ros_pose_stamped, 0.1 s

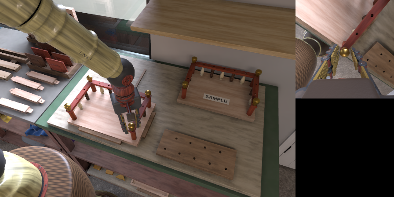R 316 -297 948, 0 0 -100, 42 -91 0, 35. Camera -93 -439 1623, 62 11 -77, 11 -99 -5
pose: {position: {x: 0.3161, y: -0.2973, z: 0.9477}, orientation: {x: 0.977, y: 0.213, z: 0.001, w: 0.001}}
gripper: {position: 0.0353}

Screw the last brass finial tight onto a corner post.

pose: {position: {x: 0.3163, y: -0.2977, z: 0.9473}, orientation: {x: 0.896, y: 0.444, z: 0.001, w: 0.000}}
